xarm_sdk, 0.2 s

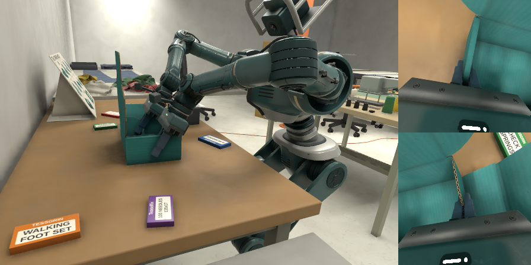R 542 -95 26, 57 2 -82, 3 -100 0, 2. L 517 139 35, 51 3 -86, 3 -100 -2, 10. Base. Camera 619 817 319, -31 -90 -31, -95 31 4
right.set_servo_cartesian([542.4, -94.8, 26.0, -179.9, -34.4, 1.4])
right.set_gripper_position(19)
left.set_servo_cartesian([517.5, 139.1, 35.1, -178.7, -30.9, 0.8])
left.set_gripper_position(76)
base.move(0.0, 0.0, 0.0)

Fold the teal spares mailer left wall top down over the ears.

right.set_servo_cartesian([543.0, -96.3, 14.8, -180.1, -35.6, 1.5])
right.set_gripper_position(0)
left.set_servo_cartesian([518.1, 141.7, 16.1, -175.1, -30.4, -1.0])
left.set_gripper_position(58)
base.move(0.0, -0.1, 0.0)
